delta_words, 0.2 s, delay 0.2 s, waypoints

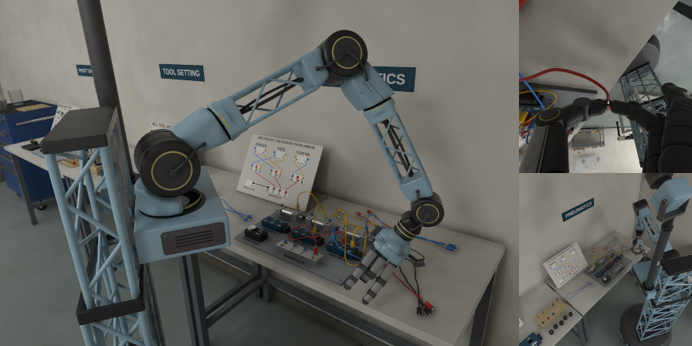R 268 724 964, -55 83 12, -38 -12 -92, 5, tips 0 -11 157, 30 102 173, 0 17 160, -30 103 173. Camera 795, -2 37 93, 100 6 0

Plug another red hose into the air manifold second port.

R up 1 near 1 close 5t500506496i500494503m500490495r500505496
